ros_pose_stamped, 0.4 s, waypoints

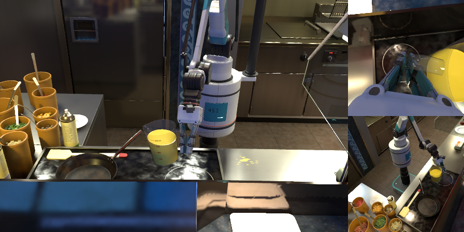R 718 -191 145, 56 -9 -83, -32 -94 -11, 10. Camera 1717 -261 862, -87 2 -50, 0 100 3
pose: {position: {x: 0.7180, y: -0.1911, z: 0.1450}, orientation: {x: -0.940, y: 0.171, z: -0.294, w: 0.007}}
gripper: {position: 0.0096}

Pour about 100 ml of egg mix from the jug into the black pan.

pose: {position: {x: 0.7320, y: -0.2840, z: 0.1557}, orientation: {x: -0.946, y: 0.099, z: -0.292, w: 0.102}}
gripper: {position: 0.0003}
